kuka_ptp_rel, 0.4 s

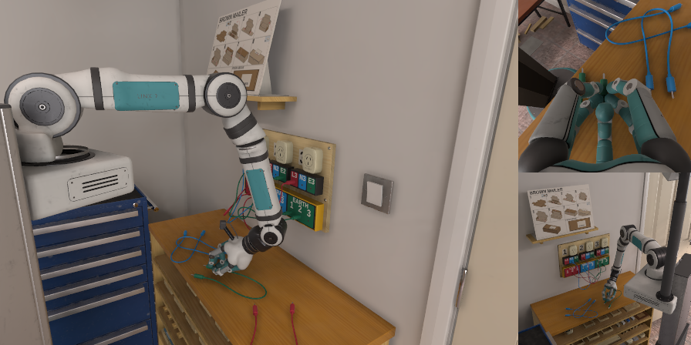R joints 32 80 83 -140 -61 157, 456 -81 29, -14 75 -65, 68 -41 -61, 15, tips 0 -18 147, 17 -5 147, 4 7 144, 12 -17 93, -10 -2 144. Torso joints 942. Camera -250 -697 593, 81 53 -26, 55 -84 2

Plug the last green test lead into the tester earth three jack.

PTP_REL {A1 0.07, A2 -1.83, A3 1.74, A4 -0.09, A5 -0.08, A6 0.06}
GRIP(12.7)
